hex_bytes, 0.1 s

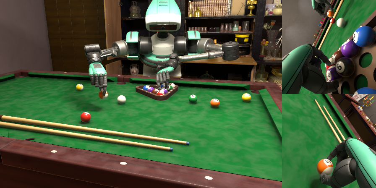R -180 308 1059, 4 99 -12, 35 -12 -93, 22, tips 15 20 124, 14 70 125, 7 44 64, -10 41 58, -22 40 52. L 114 357 1265, 2 85 -53, 67 38 63, 26, tips 16 -18 124, 15 -73 126, 7 -45 63, -11 -42 56, -22 -42 51. Base. Camera 396, -1 29 96, 100 2 0

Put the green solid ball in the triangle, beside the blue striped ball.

90A7BC7EA7F97FC7D4EC080080080080080080080080080080080080080080080075D7FF7D47AF84E7E3A177FF8217FF8007E07FF80080D82680D81A81A7F97FB823800800800
